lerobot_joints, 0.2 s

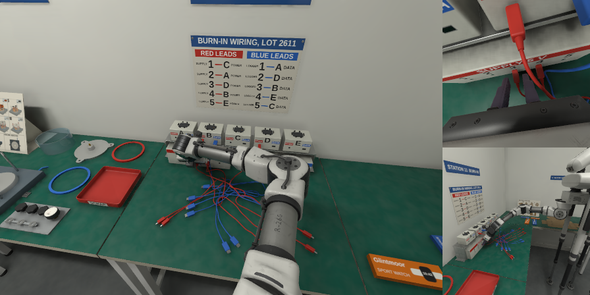R joints 22 88 -101 87 56 -68 77, 884 202 55, 54 0 -84, -2 -100 -1, 26. Torso joints 656. Base. Head 7 39. Camera 256 11 659, 77 10 -63, 13 -99 0
{"j1.pos": 22.2, "j2.pos": 87.7, "j3.pos": -101.2, "j4.pos": 87.5, "j5.pos": 55.8, "j6.pos": -67.7, "j7.pos": 76.6, "grip.pos": 23, "t1.pos": 655.6, "forward.pos": 0.0, "left.pos": 0.0, "turn_left.pos": 0.0, "pan.pos": 7.2, "tilt.pos": 38.7}

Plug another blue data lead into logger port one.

{"j1.pos": 24.6, "j2.pos": 91.5, "j3.pos": -99.4, "j4.pos": 94.7, "j5.pos": 58.3, "j6.pos": -71.5, "j7.pos": 79.3, "grip.pos": 23, "t1.pos": 651.3, "forward.pos": 0.0, "left.pos": 0.0, "turn_left.pos": 0.0, "pan.pos": 7.2, "tilt.pos": 38.7}
